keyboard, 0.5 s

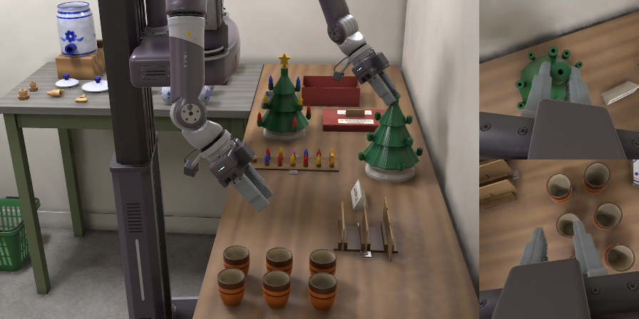R 29 622 1143, 62 77 -13, -20 0 -98, 34. L 383 593 1622, 55 73 -41, -60 0 -80, 21. Base. Camera 805, -1 42 91, 100 3 0

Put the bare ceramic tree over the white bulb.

L> d1 f7 z15
